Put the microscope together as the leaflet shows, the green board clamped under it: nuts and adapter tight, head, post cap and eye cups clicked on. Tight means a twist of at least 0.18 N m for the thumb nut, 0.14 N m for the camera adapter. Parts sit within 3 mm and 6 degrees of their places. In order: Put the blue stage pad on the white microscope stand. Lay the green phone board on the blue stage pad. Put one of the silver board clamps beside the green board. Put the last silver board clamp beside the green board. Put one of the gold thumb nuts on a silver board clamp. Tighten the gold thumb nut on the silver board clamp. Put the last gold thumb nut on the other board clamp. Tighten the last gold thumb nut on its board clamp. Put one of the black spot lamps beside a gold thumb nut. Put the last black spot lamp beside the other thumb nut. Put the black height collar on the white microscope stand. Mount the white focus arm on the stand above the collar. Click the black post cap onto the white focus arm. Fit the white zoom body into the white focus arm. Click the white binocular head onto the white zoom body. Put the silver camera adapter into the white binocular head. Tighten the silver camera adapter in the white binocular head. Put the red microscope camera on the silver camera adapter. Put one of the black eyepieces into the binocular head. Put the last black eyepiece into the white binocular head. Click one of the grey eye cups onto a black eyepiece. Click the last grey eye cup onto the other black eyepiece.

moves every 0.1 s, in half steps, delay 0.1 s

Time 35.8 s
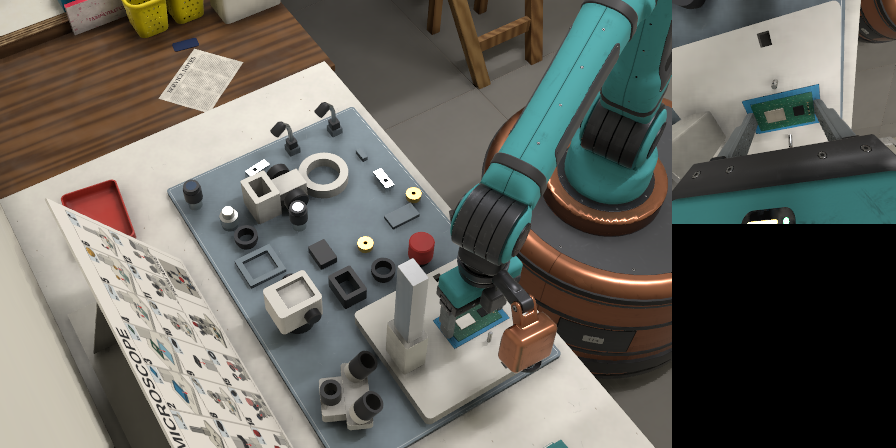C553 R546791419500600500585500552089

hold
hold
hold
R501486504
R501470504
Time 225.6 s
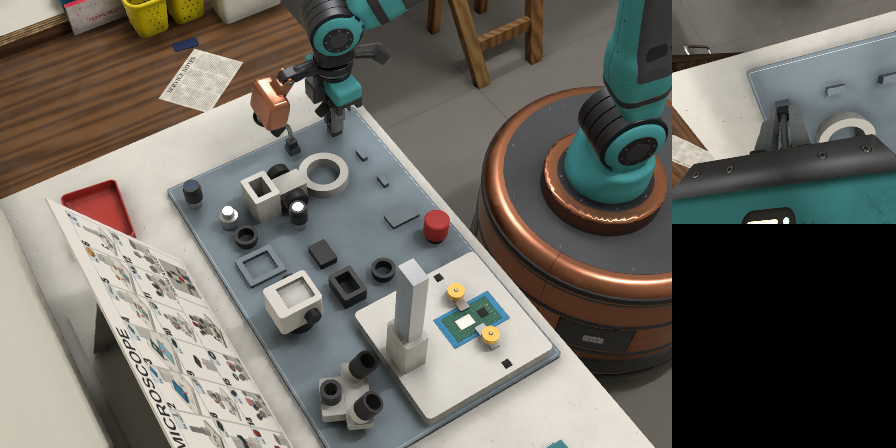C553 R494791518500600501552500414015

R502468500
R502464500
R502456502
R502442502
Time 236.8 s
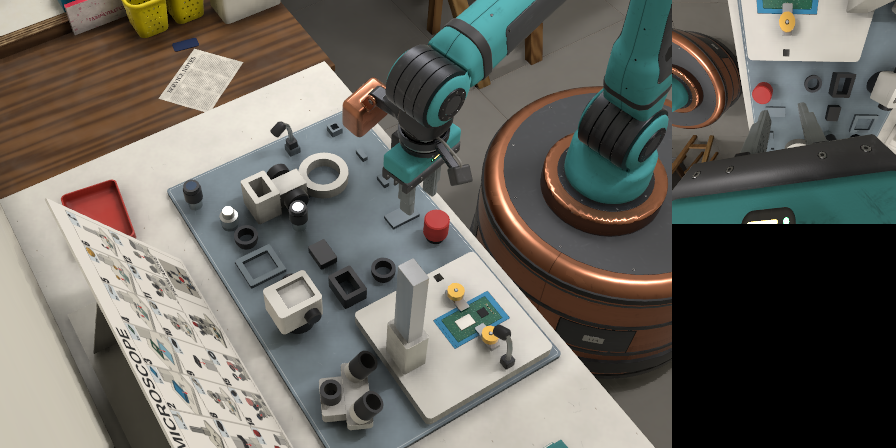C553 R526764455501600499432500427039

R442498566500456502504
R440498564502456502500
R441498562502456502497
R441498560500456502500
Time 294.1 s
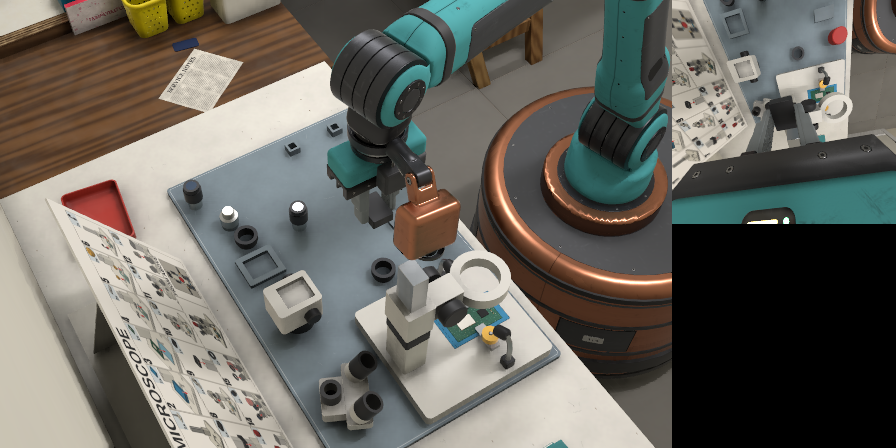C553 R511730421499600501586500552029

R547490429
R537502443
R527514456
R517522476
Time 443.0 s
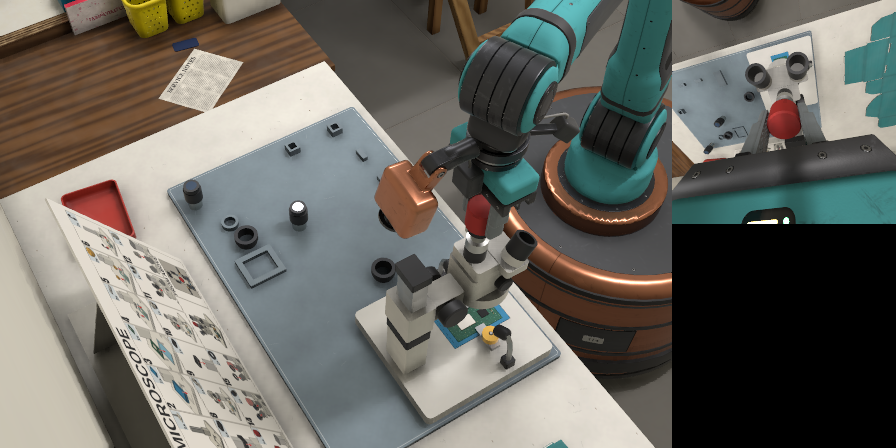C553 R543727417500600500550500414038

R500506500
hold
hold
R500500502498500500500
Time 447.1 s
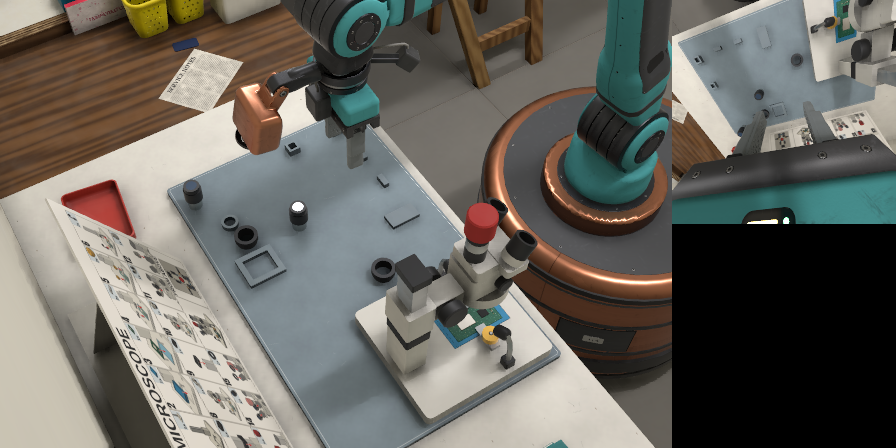C553 R498731451501600500546499411052

R446572551500502502495
R446574549
R451578545500502502500
R455584542
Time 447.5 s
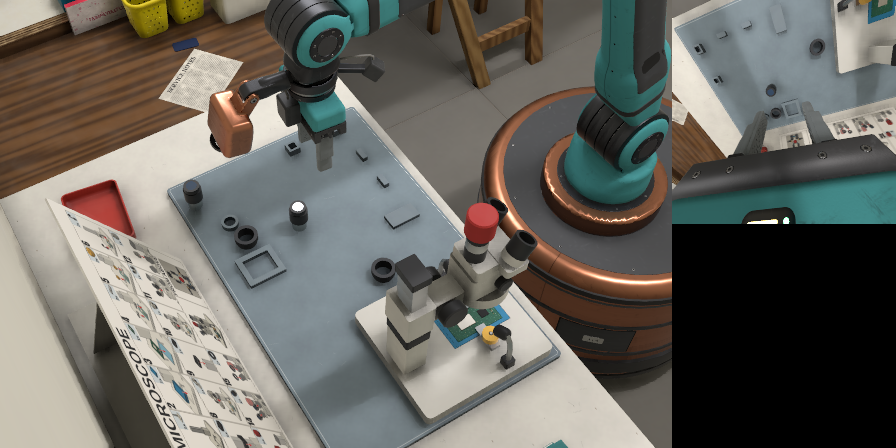C553 R488744460501600500545500411050

R466594535500502500500
R475598525
R485596512
R495588505
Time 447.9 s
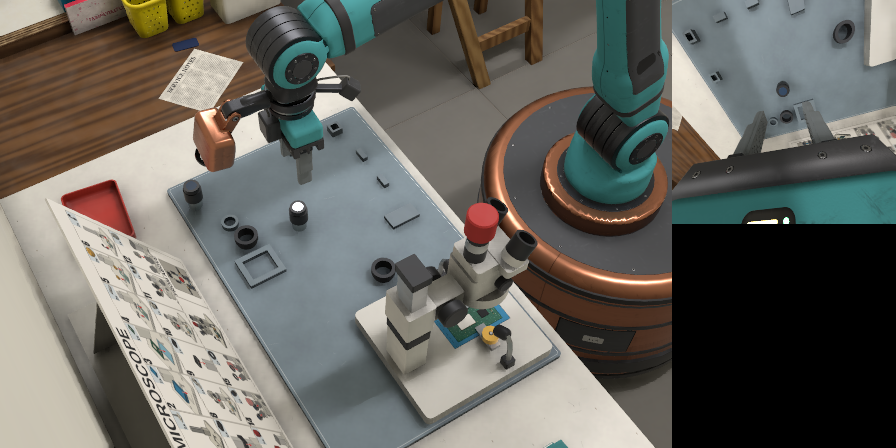C553 R481761466501600500544499410050

R502574502
R504560501
R504544501
R504532501
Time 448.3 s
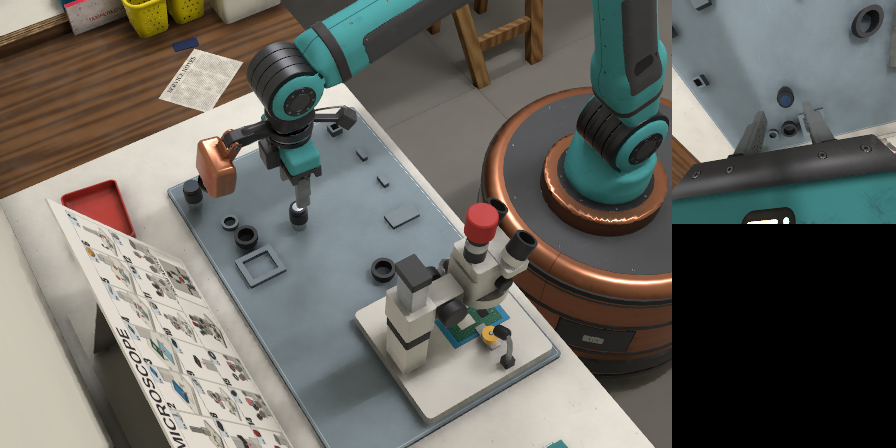C553 R480775467501600500544500410050

R502516500
R502506500
hold
hold
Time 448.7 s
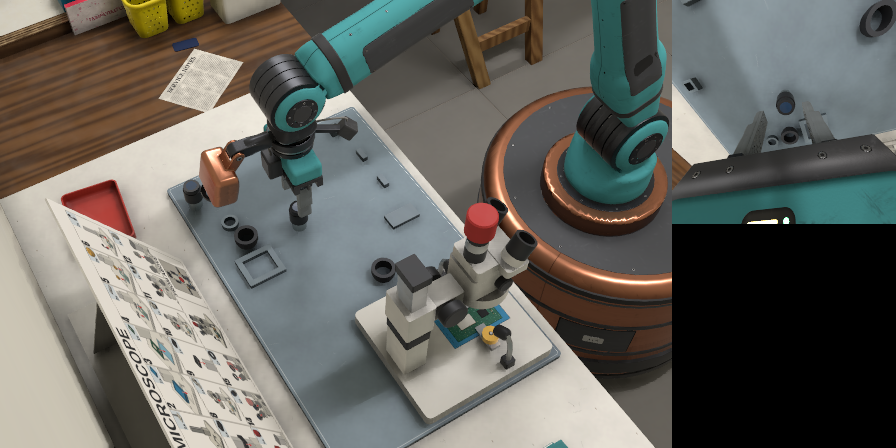C553 R480780467501600500544500410050

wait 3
R502498500
hold
hold
R504510498500500500497
R506524497500500500493
R505540495
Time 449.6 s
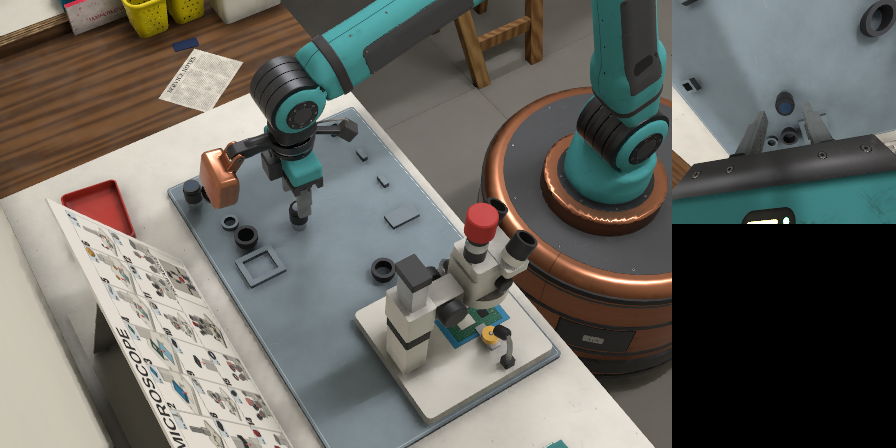C553 R481781466501600500544500410043

R503546496
R502542498
R502532500
R502516502
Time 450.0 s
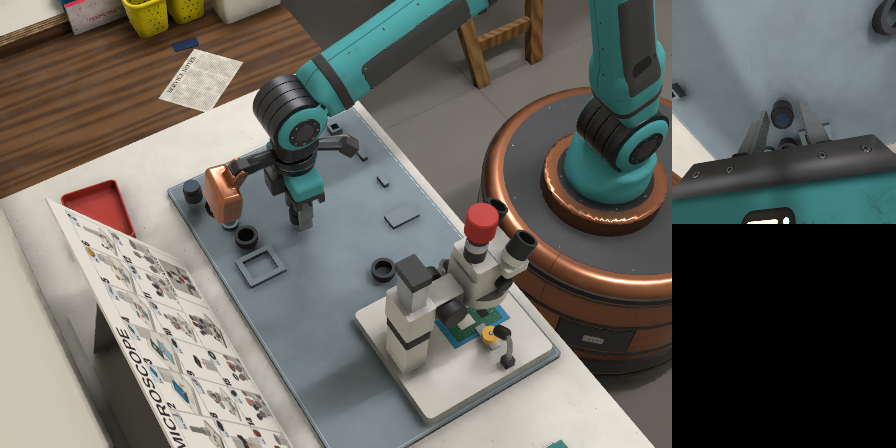C553 R481789466501600500544500410043

R502506502500500500503
hold
R500498500500500500496
hold
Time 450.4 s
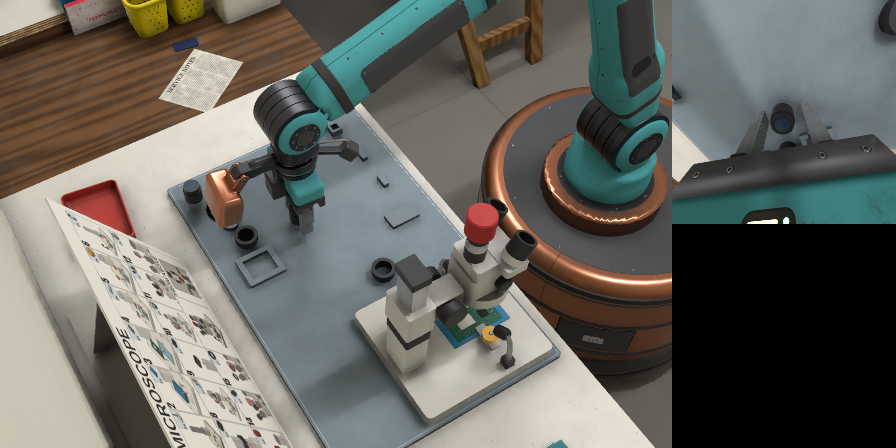C553 R481790466501600500544500410046

hold
hold
hold
R502496504500500502496
R502494504
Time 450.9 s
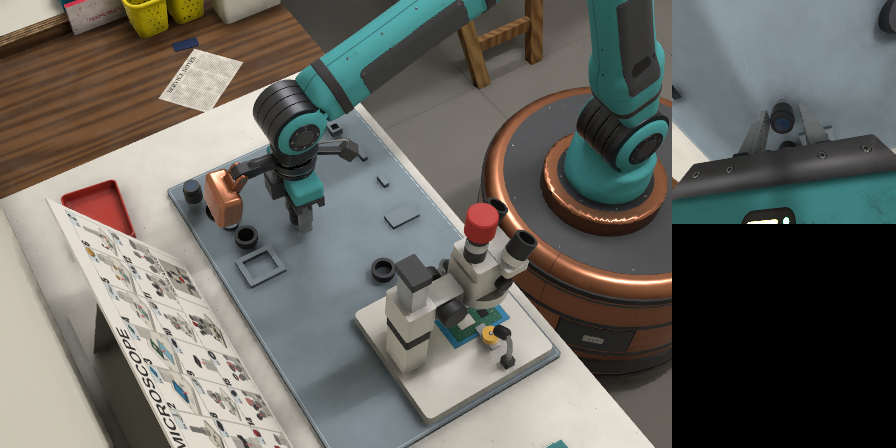C553 R481790466501600500544500410038

hold
hold
hold
R502498502500500500462
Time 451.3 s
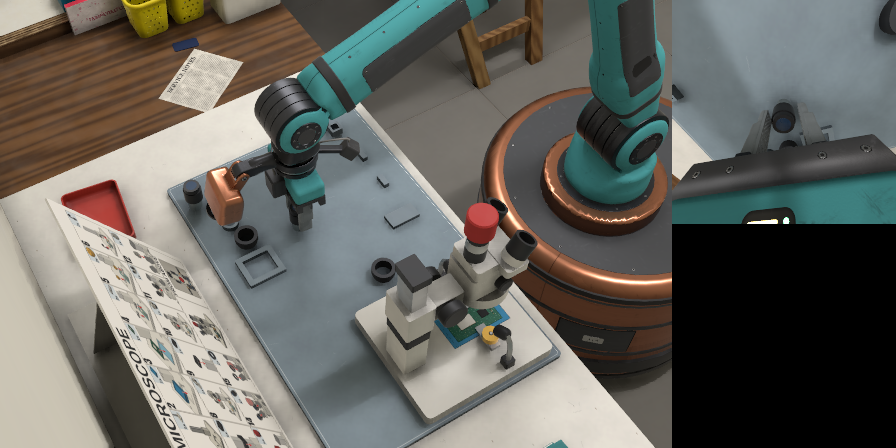C553 R481790466500600500544500410038

hold
hold
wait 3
R502482502
R502468500
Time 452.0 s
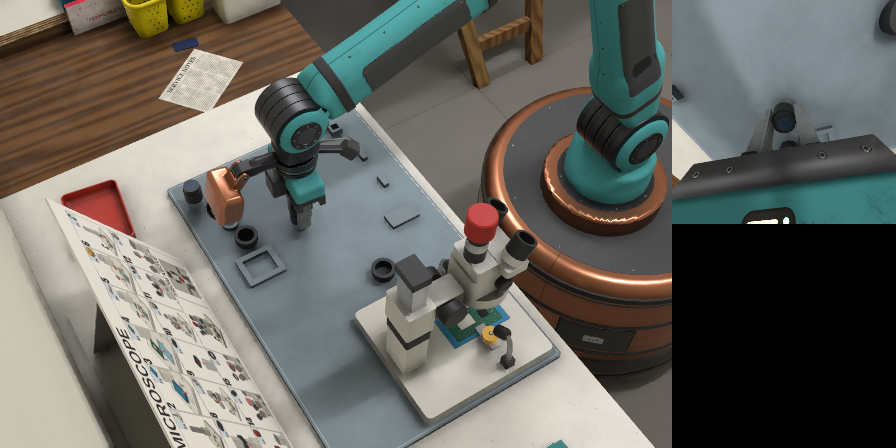C553 R481790466500600500544500410028

R502446500
R502432498
R504412498
R511400495
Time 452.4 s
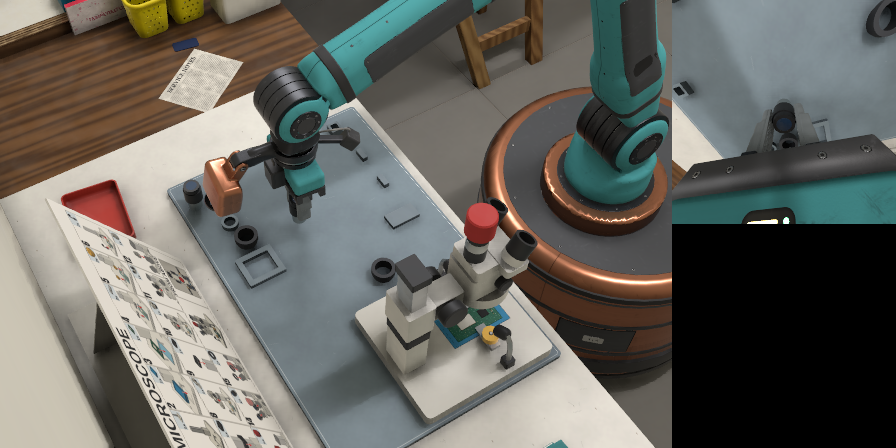C553 R481783466500600500544500410028

R529394490497500504500
R551398485495498509500
R570412479493498511500
R581424473492498513500
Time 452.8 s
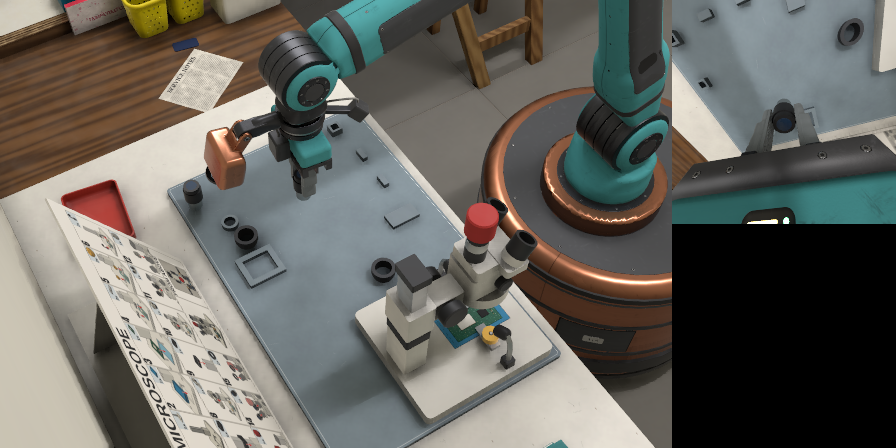C553 R485766464498600499544500410028

R587436475492498513500
R592438476490498515500
R594436476490498515500
R591434474490498515500
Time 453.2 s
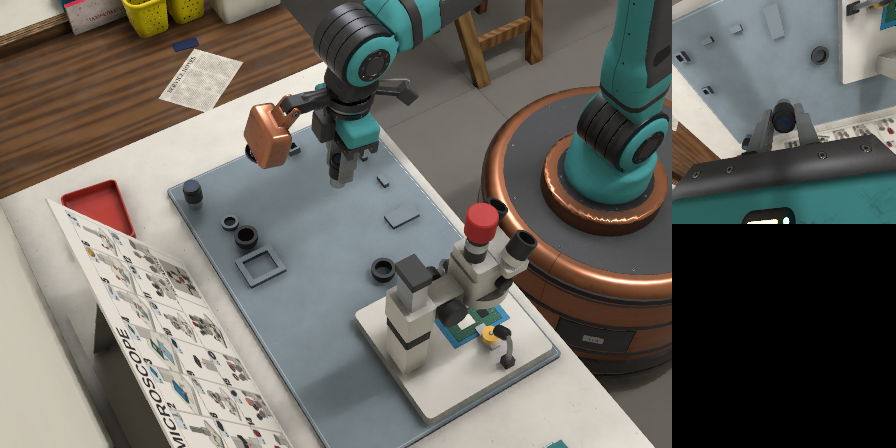C553 R500754460490599494546499411028

R589436472492496515500
R585436473492498515500
R585434473490498515500
R586434475490498515500
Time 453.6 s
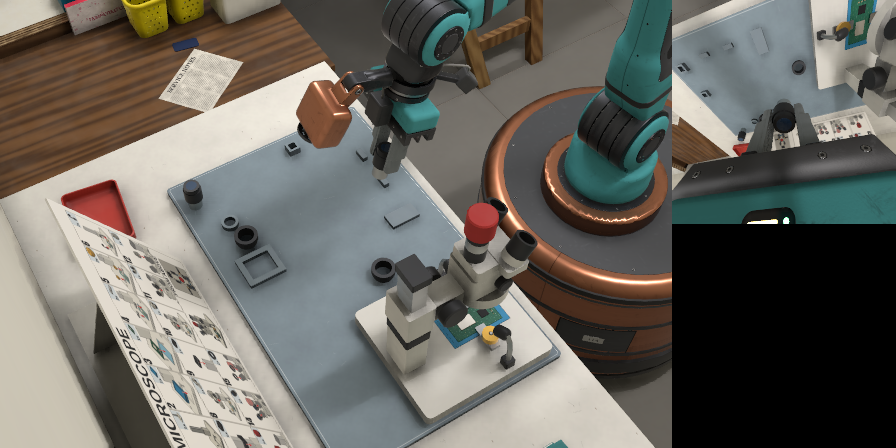C553 R515743455480597489547499412028

R587440471490496515500
R588446467492496515500
R589452458492498513500
R590456450492498513500
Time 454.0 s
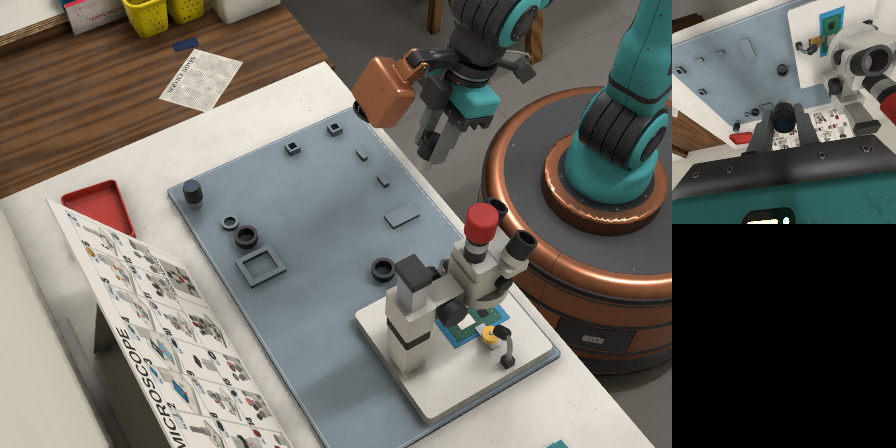C553 R530732450471594483549499413028

R589464440491498511500
R588472432493496511500
R585482427493496511500
R585488423493498511500
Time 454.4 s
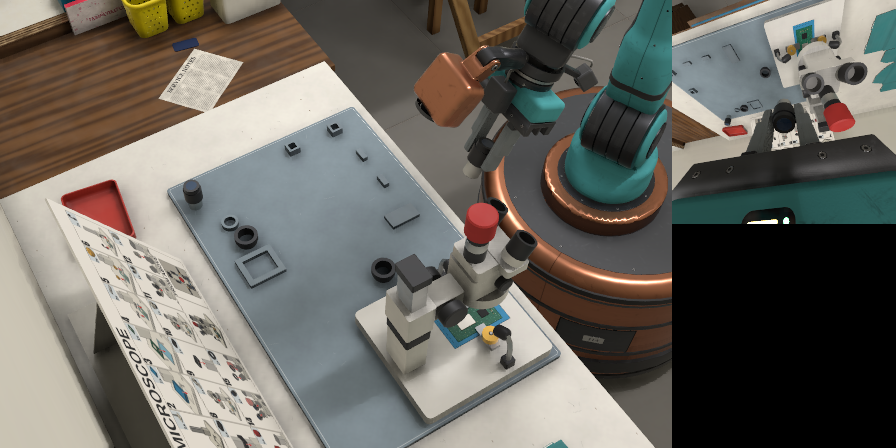C553 R546726440464591478550499413028

R579492421493498509500
R571494424495498509500
R550506437497498506500
R530518452497498504500
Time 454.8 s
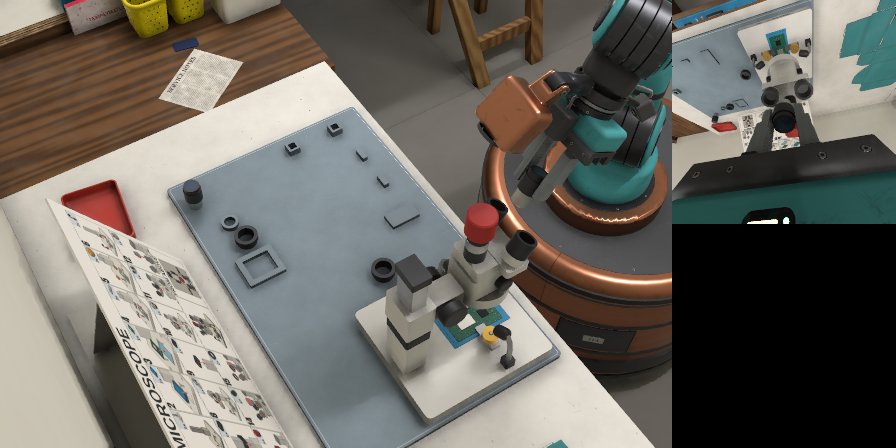C553 R560724426458587475551500414028

R508526471
R496524484
R493514495
hold
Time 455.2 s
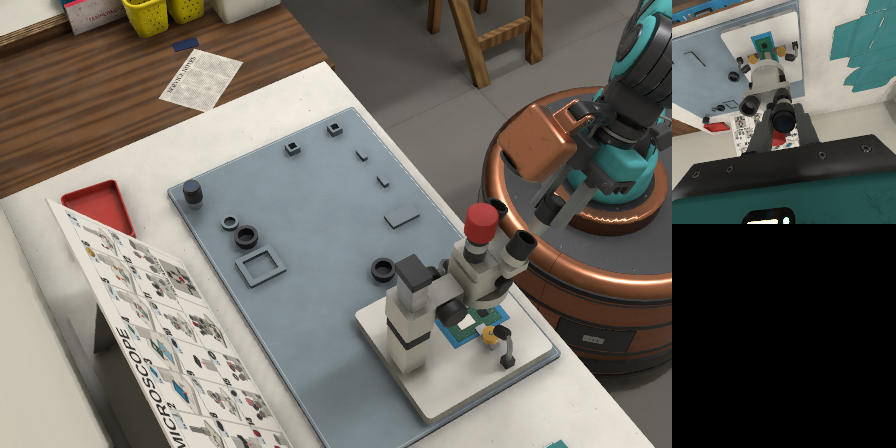C553 R563728419457586474551500414028

hold
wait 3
R499498504
hold
hold
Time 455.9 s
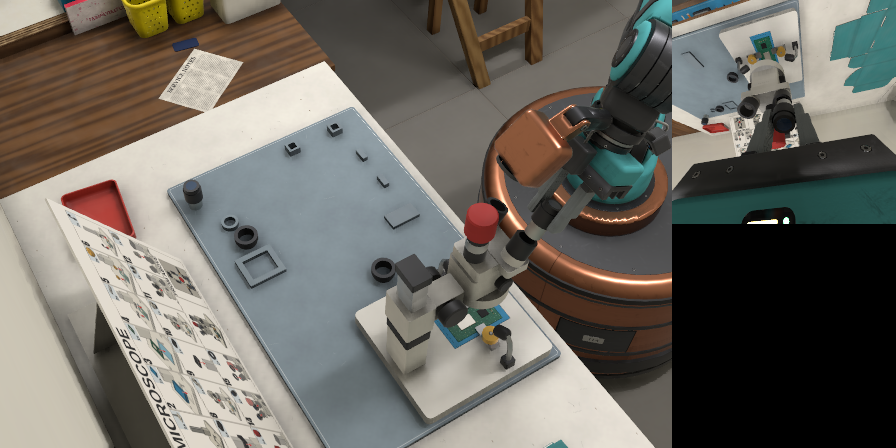C553 R562729419457586474551499414028

hold
R499500504
R497504504
hold
hold
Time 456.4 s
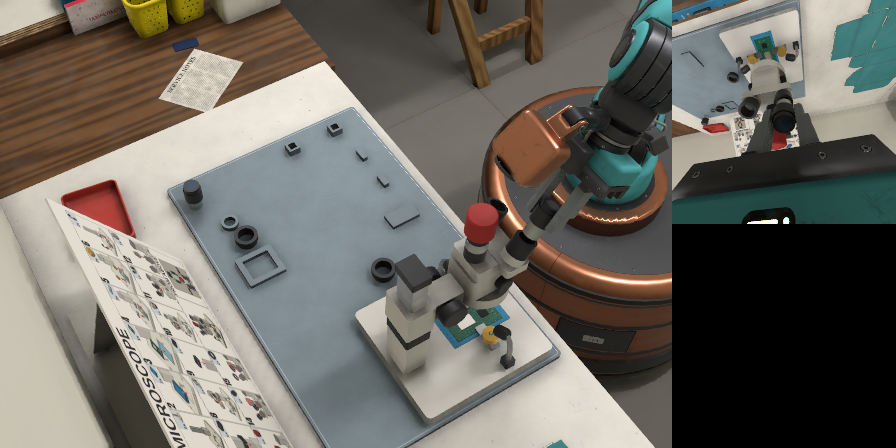C553 R562730419457586474551499414028

R501498504
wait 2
R500498502
R498500502
R498504500
R496506501
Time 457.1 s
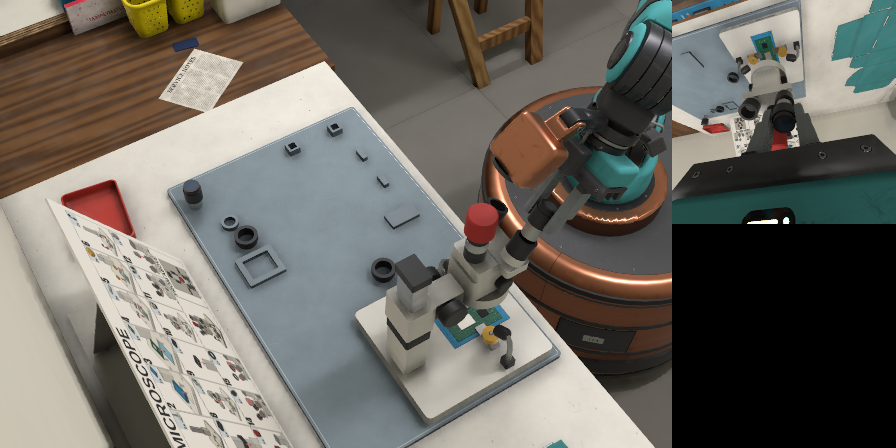C553 R561731420457586474551499414028

R498504500
hold
hold
hold
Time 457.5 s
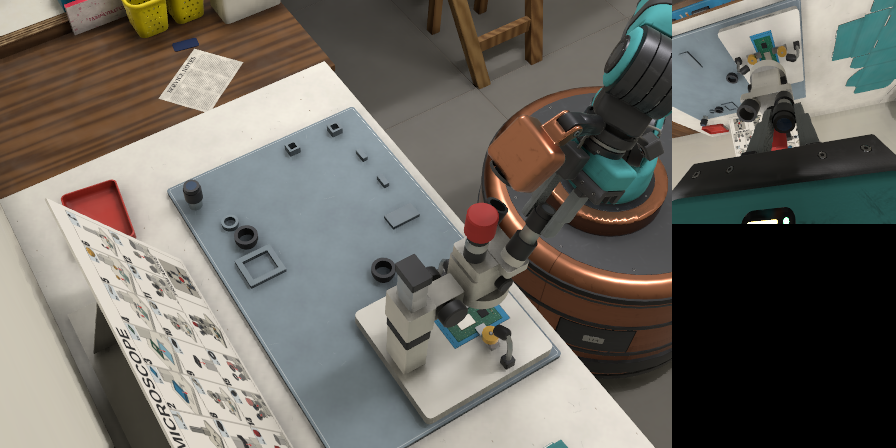C553 R561732419457586473551499414028

R498502500
R496508499
R494512497
R494514497
R494512497
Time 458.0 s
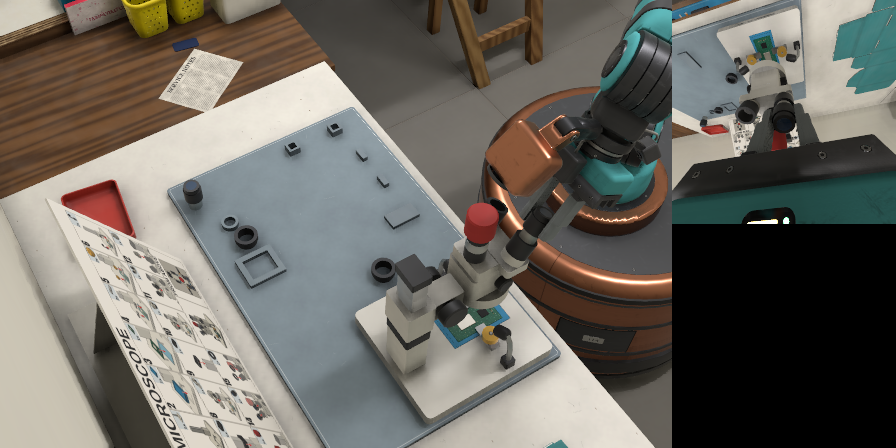C553 R560733418457586474551499414028

R494510499
R496508501
R498506502
hold
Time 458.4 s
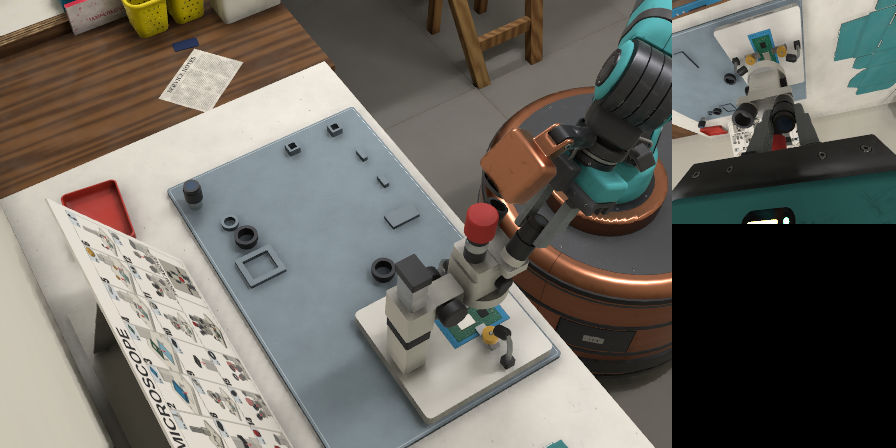C553 R559736418457586474551499414028

R500500502
hold
hold
R500500502500500500515
hold
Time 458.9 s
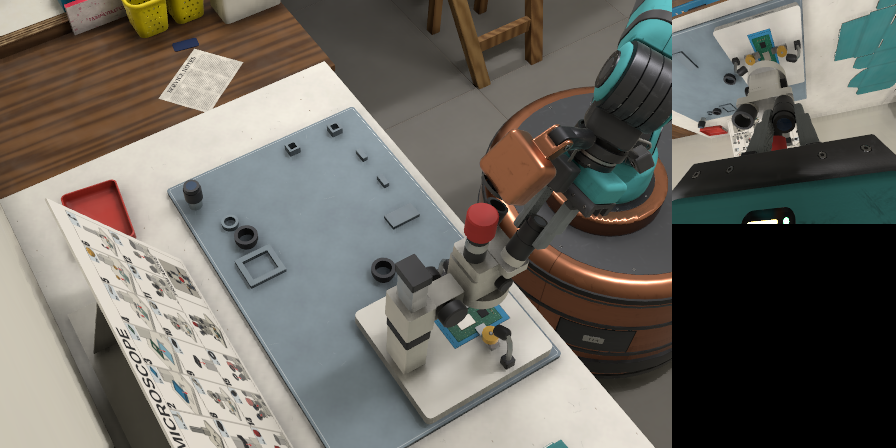C553 R559736418457586473551499414028

R500498502
hold
hold
hold
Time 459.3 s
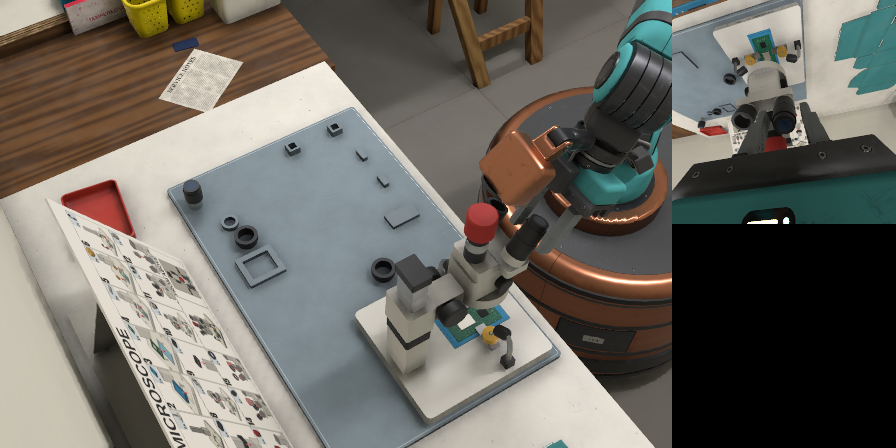C553 R559736418457586473551499414043

hold
R509484507
R515470510500500500505
R524452517
R523444523
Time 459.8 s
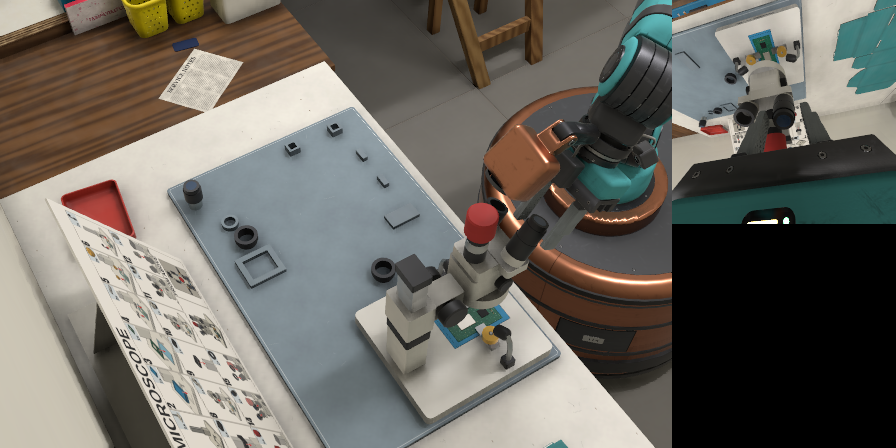C553 R560734418457586474551500414048

R507448535502502498500
R482456549501502494500
R452476563503504492500
R430488571503504490500
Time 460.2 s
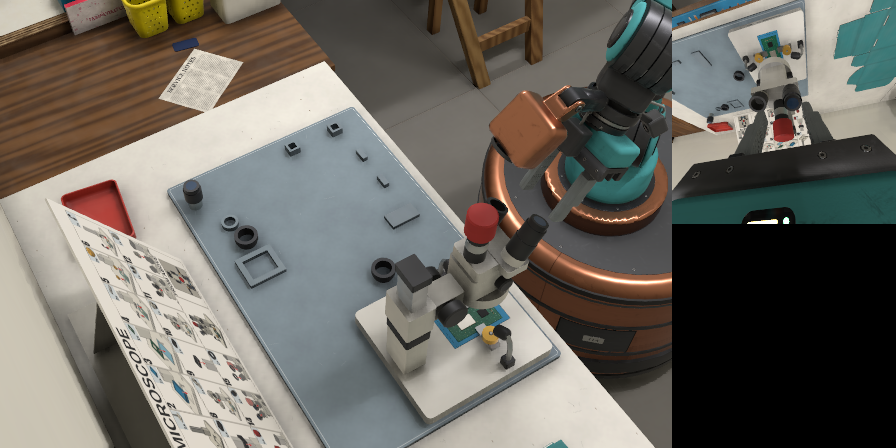C553 R560725425458587475551499414048

R420496571505504489500
R416498569505504489500
R414500569505506489500
R413502574505506489500
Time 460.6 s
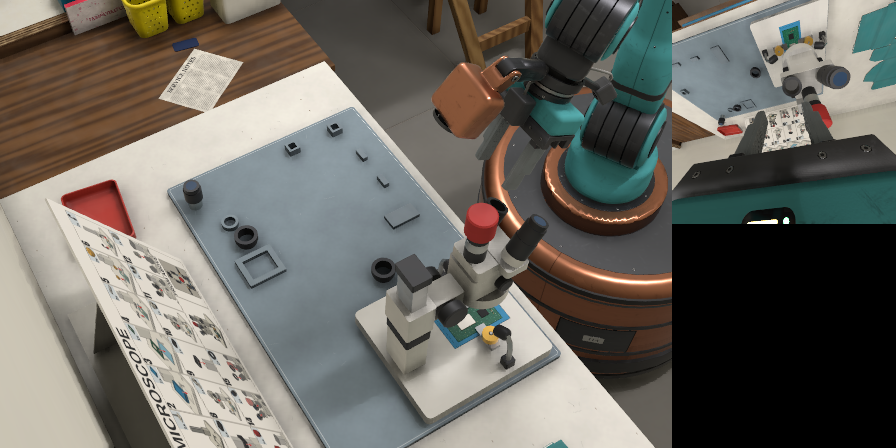C553 R546725436464590477549498413048

R413504574505506489500
R412506570505504489500
R407508562505506489500
R404512557507506489504
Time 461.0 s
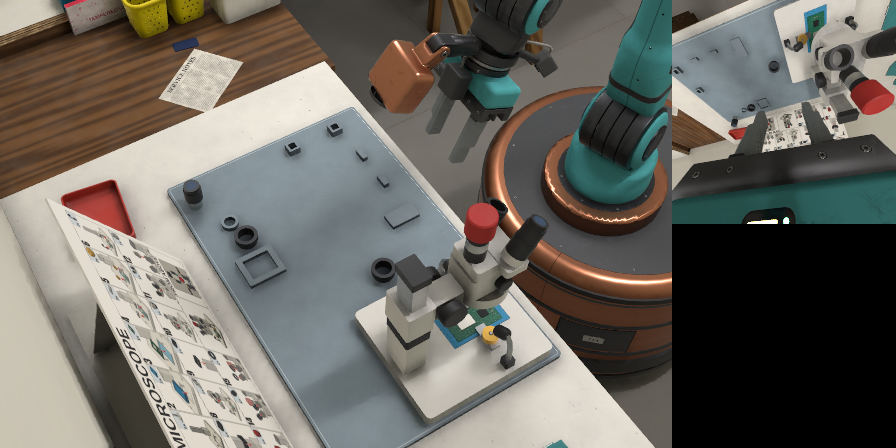C553 R531726448470593481546496411048

R401518549507506489500
R402524541507504491497
R402526535505504491500
R401528531505504491500
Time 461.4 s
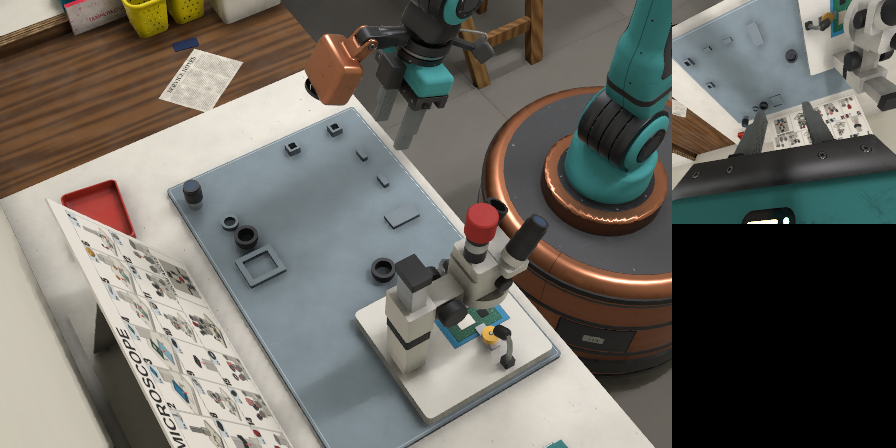C553 R513730456476596485543496410049

R399526531505504491500
R397528533505504491500
R397528533505506491500
R399530531507506489500
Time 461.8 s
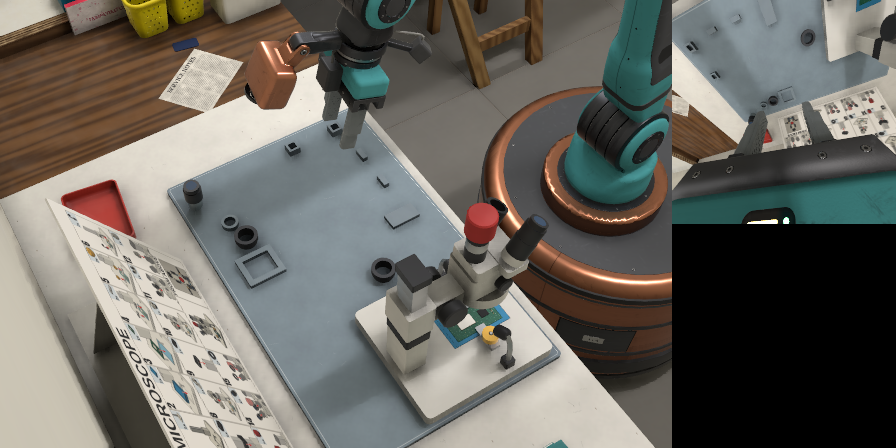C553 R495735462481597488540497409049

R401534529507504491500
R403536531507504491500
R401532531505504491500
R401528531505506491500
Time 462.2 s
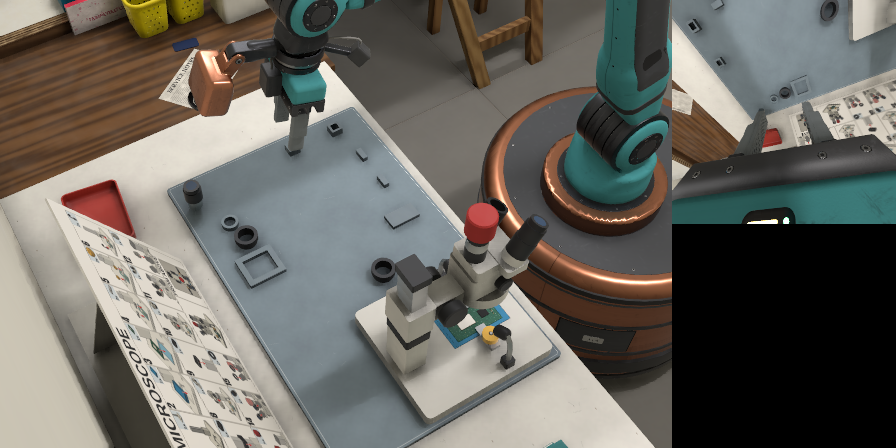C553 R477741467487599492538498407049

R401528529505504491500
R403530529507504491500
R401530529507504491500
R399534529507506491500
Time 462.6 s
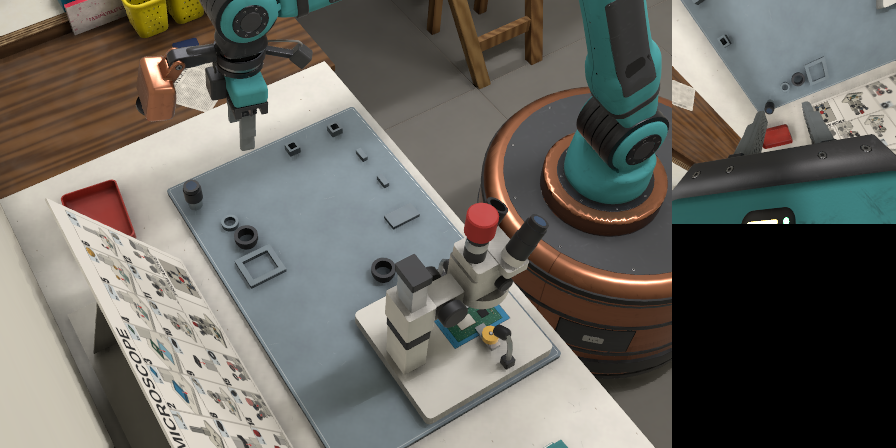C553 R460746472493600496535498406049

R403542527505504491500
R412552523505504491500
R430568517
R447580515503504496500
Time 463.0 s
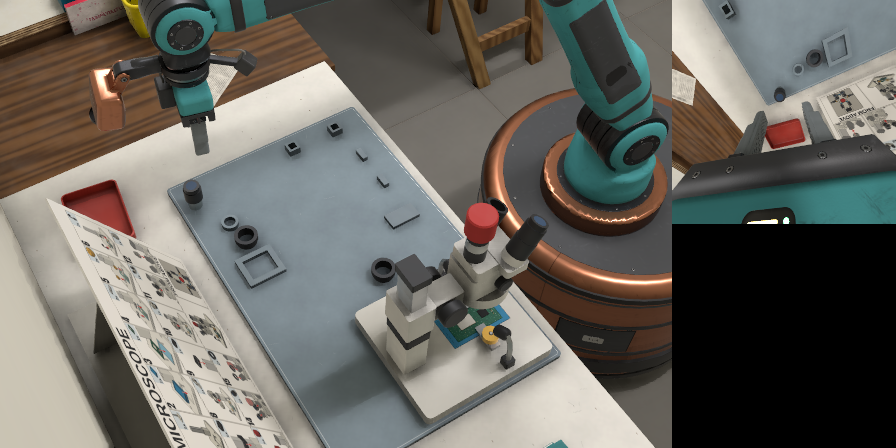C553 R443755476499600499532499405049

R469588510
R487588506
R498580502
R502570502
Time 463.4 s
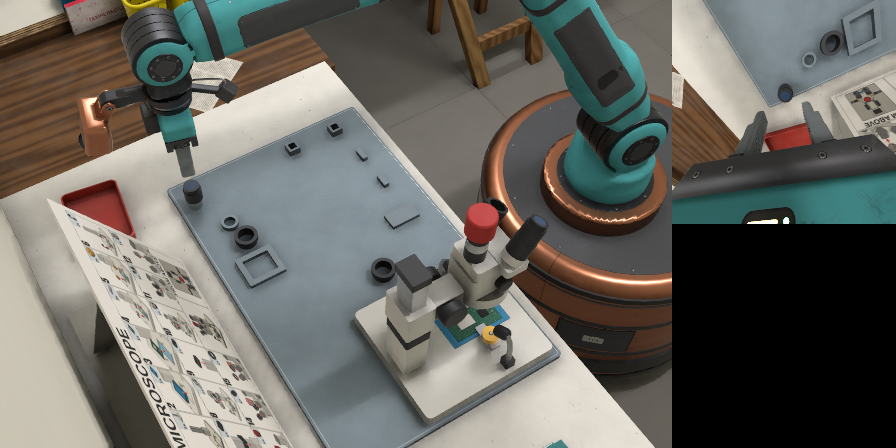C553 R437770478501600500531500405049

R502552500
R502538498
R502520498
hold
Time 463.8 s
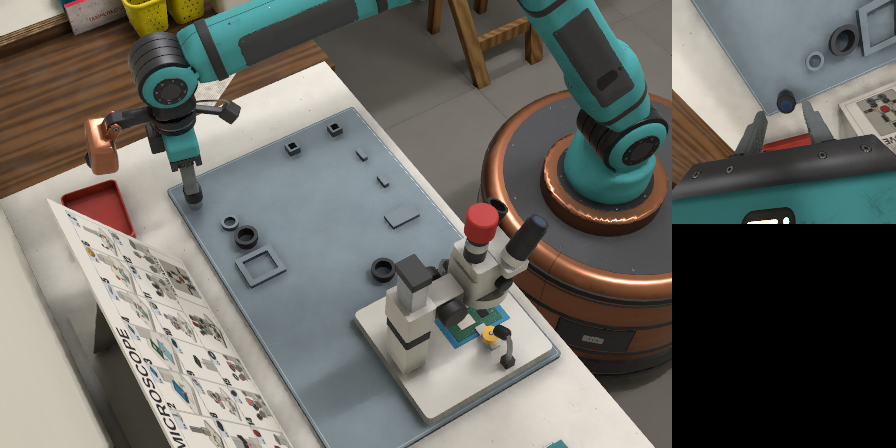C553 R437780478500600500531500405049

hold
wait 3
R502496498
R503496496
hold
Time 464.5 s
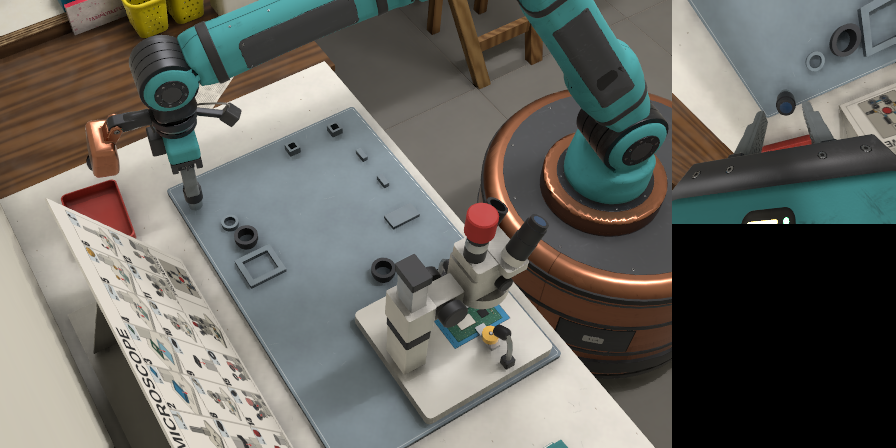C553 R437781478500600500531500405049

hold
hold
R502508500500500500497
R504520499500500500490
R504534499
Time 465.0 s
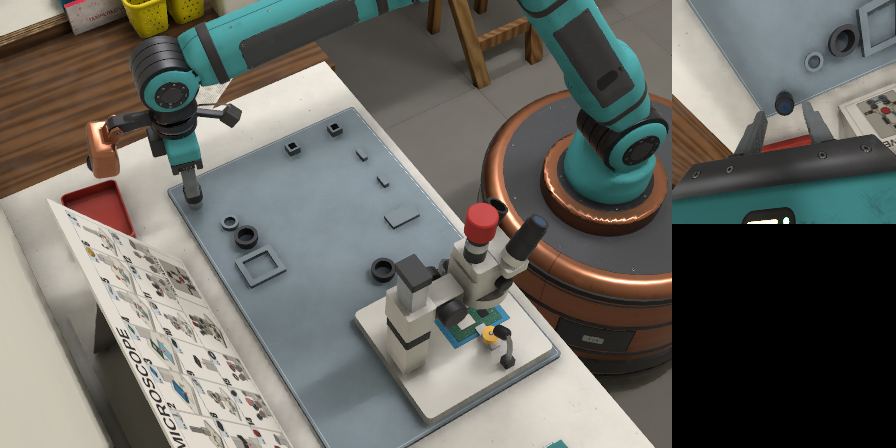C553 R437781477500600500531500405049

R504538498
R504534498
R504526498
R502512500
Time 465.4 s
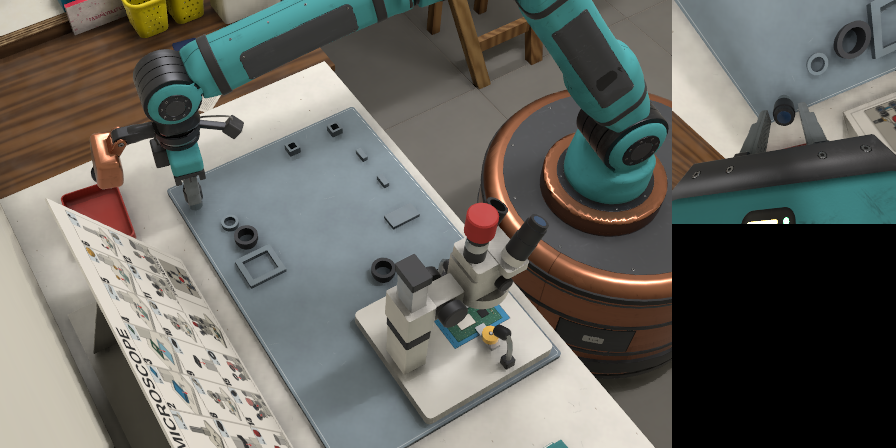C553 R437788477501600500531500405039

R502504500
hold
hold
hold
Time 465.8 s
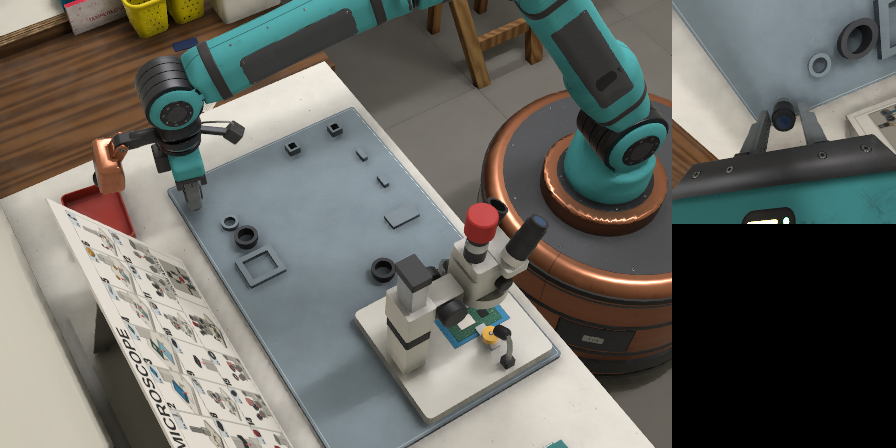C553 R437790477500600500531500405039

R502496500500500500460
hold
hold
hold
hold
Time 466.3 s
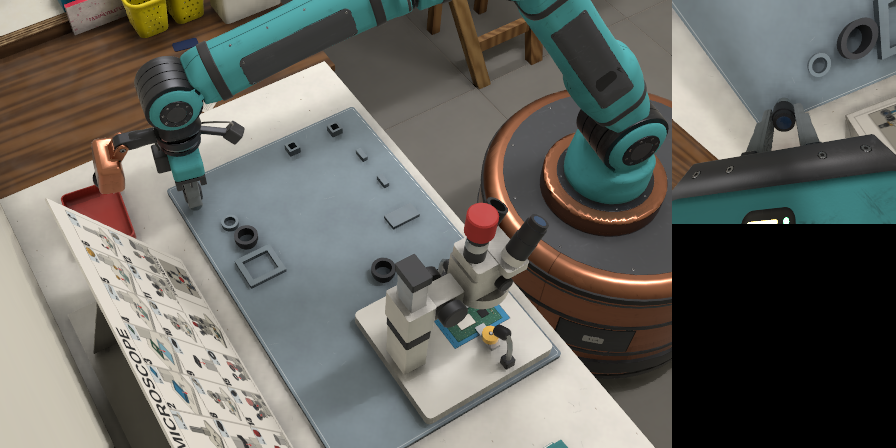C553 R437790477501600500531500405028

hold
R502482500
R502468502
R502448502
R502434504
R506418499
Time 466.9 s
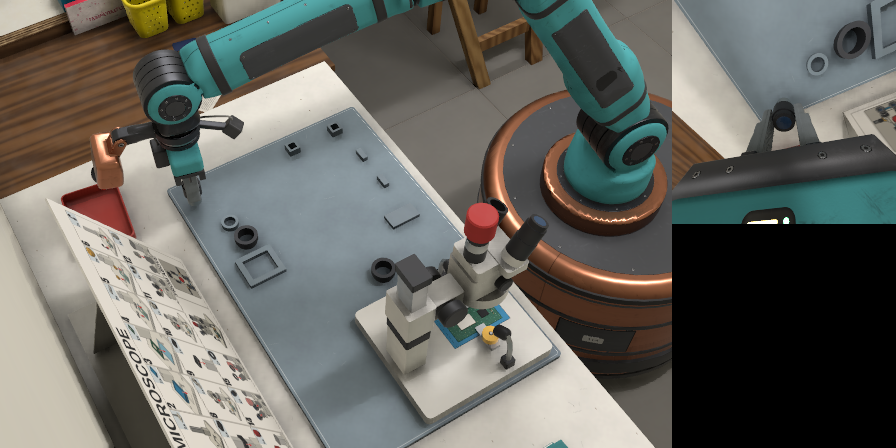C553 R437786477501600500531500405028

R514406496500498502500
R531400490499498504500
R549400486497496506500
R570414479495496507500
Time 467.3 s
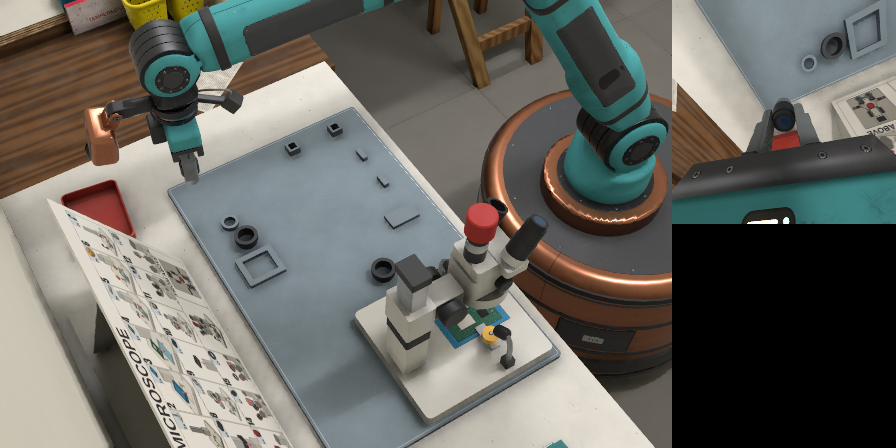C553 R439771477500600500532500405028

R585430473495496509500
R597448471495496509500
R603456471493494511500
R604460475493494511500
